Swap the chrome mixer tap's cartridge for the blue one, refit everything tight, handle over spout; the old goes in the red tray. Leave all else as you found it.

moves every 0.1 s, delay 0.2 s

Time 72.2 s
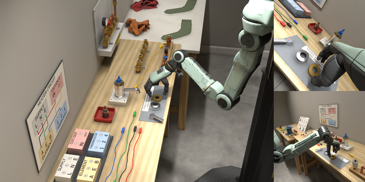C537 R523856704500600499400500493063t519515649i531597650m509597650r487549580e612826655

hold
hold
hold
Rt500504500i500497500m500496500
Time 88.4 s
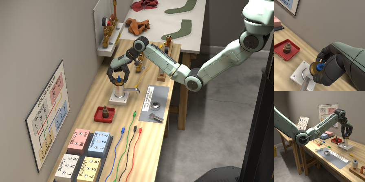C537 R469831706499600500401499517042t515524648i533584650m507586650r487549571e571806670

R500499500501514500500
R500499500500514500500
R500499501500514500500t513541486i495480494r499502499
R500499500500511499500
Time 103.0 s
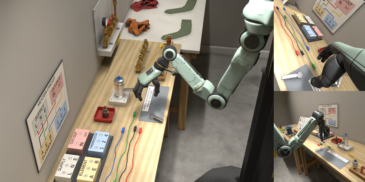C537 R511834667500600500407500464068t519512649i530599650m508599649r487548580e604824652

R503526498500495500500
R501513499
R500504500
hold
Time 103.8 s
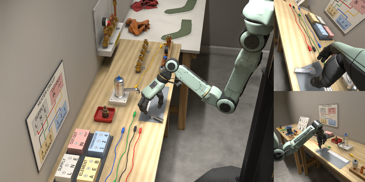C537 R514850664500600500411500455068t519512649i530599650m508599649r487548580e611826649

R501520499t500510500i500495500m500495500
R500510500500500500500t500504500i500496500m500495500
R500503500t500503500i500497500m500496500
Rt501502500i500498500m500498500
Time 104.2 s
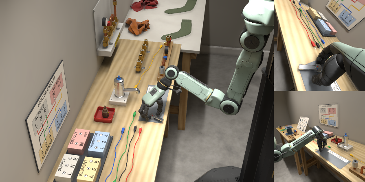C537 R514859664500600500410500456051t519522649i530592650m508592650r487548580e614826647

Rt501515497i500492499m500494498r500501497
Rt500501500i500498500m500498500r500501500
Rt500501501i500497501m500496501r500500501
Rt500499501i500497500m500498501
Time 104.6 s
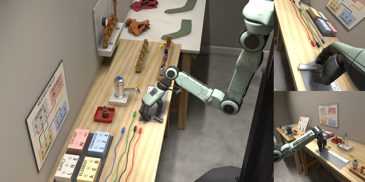C537 R514859664500600500410500456036t520530647i530585649m508586648r487549578e614826647

Rt500503500i500496500m500496500
Rt500505500i500495500m500495500
Rt500504500
Rt500504500i500496500m500496500
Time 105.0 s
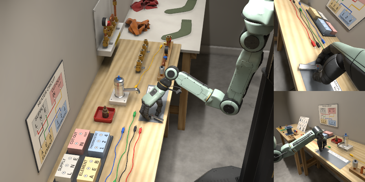C537 R514859664500600500410500456034t520530649i530582650m508583650r487548580e614826647

Rt500504500i500495500m500495500
Rt500504500i500495500m500495500
Rt500504500i500495500m500495500
Rt500504499i500498499m500498499r500500499
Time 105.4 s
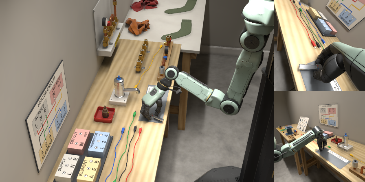C537 R514859664500600500410500456025t520534649i530577650m508577650r487548580e614826647

Rt501513496i499495498m500495497r500500497
Rt502522493i499491497m500492496r500500496
Rt502522493i499490497m499490496
R500498500i499489496r500500497
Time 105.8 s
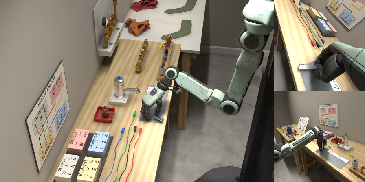C537 R514859664500600500410500456021t520536648i531576650m508576649r487549577e614826647

R500490500i498489497m499489496r500500497
R500479500500499500500r500500497
R499466501r500500497
R496455503500498500500r500501497
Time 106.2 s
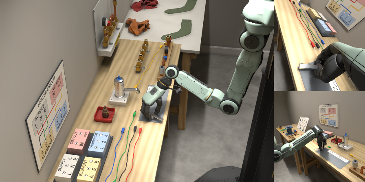C537 R515855664500600500410500456020t520536648i531575650m507576649r487549574e613826648

R490450509500497500500
R484452515500496499500r500501497
R476460522500494499500
R470468528500491499500
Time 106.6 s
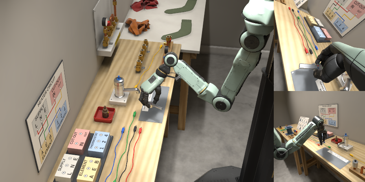C537 R512837666499600500412500453020t520536648i531575650m507576649r487549571e605825652

R466475532499491500500t501521494r500502498
R463480534499491500500
R463483535500492500500
R463484534501492501500
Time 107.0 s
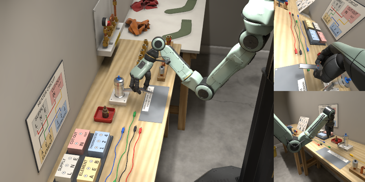C537 R496823681501600499420500440020t520536648i531575650m507576649r487551567e580812668

R465485533501492501500
R467485532500493501500
R469487529500493501500
R472489526501494501500
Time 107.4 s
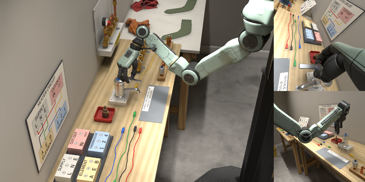C537 R480816696501600499428500431020t520536648i531575650m507576649r487552567e564796681

R476494522501495501500
R484507514501497501500
R493515507
R498511502
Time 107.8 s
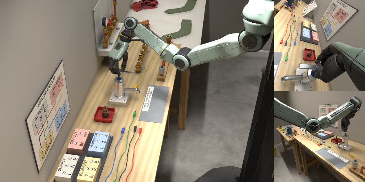C537 R470815705501600499434500425020t520536648i531575650m507576649r487552567e555783688

hold
hold
hold
R500501500
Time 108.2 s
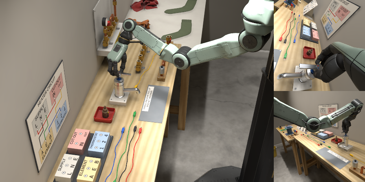C537 R469817706500600500433500425020t520536648i531575650m507576649r487552567e555783688

R499501500500499500500
R500502500
R500503500
R500505500
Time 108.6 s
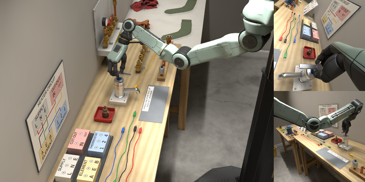C537 R469818706500600500434500425020t520536648i531575650m507576649r487552567e555783688

R500505500
R500506500
R500508500
hold
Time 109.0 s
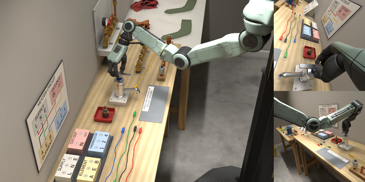C537 R469819706500600500434500425020t520536648i531575650m507576649r487552567e555783688

R499499500
hold
hold
R499498500
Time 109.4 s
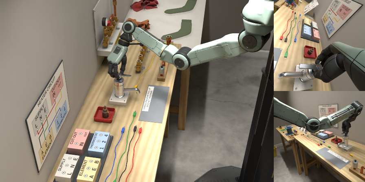C537 R469820706500600500434500425020t520536648i531575650m507576649r487552567e555784687

hold
Rt500521493m501491496
R499498500
R499496500
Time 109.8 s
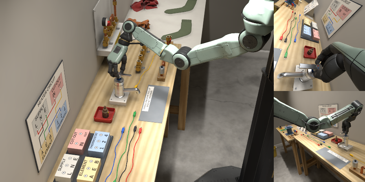C537 R469820706500600500434500425020t520536648i531575650m508576649r487552567e555783688

R499494500
R500494499500498500500
R500497499500492500500
R500499500500490500500
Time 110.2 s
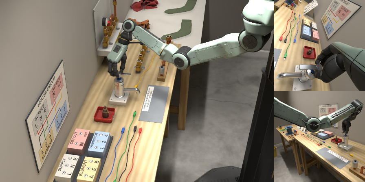C537 R469818706500600500435500424021t519536648i531575650m509577649r487552567e555782688

R500502500500494500500
R501505500500498500500
R501505500
R500505500
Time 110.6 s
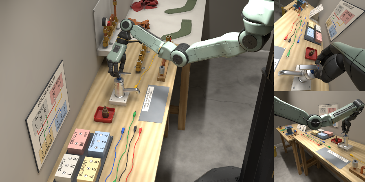C537 R469819706500600500443500418020t519536648i531575650m509577649r487552567e553779689

R500506500
R499507500
Rt502521493i498489496
hold
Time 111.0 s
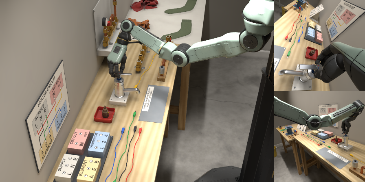C537 R469821706500600500443500418020t519536648i531575650m509577649r487552567e553780689

hold
Rt503528490i498486495m499486495
R499501500t504537484i497481493m498482492
R500503500t505538484
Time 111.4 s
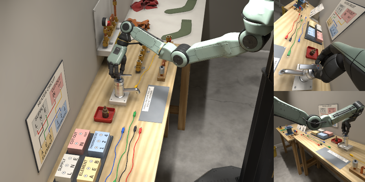C537 R469821706500600500443500418020t520536648i531575649m509576649r487552567e553780689

R500504500t504539484i496480493m499481492
R499505499t504538484
R499507499
R499510500
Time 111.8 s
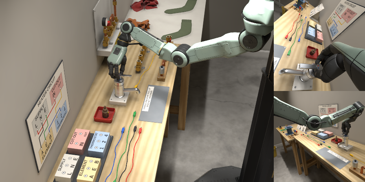C537 R469822706500600500443500418019t520536648i530574649m508575649r487552567e553780689

R499512500
R499514500
R499516500
R499518499
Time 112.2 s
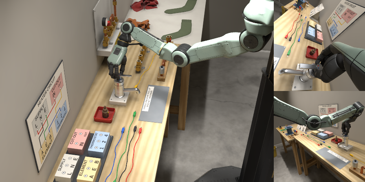C537 R469822706499600500443500418019t520536648i530574649m508575649r487552567e553780689

R499520499
R497503501500500499500
R498502500
R498504500
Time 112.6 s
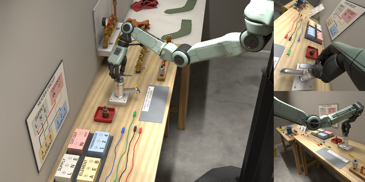C537 R469822706499600500443499418019t520536648i530574649m508575649r487552567e553780689

hold
hold
hold
R499501499500500499500
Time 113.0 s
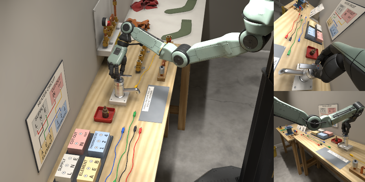C537 R469822706499600500443500418019t520536648i530574650m508575649r487552567e553780689

R499499499
R499499499
hold
hold
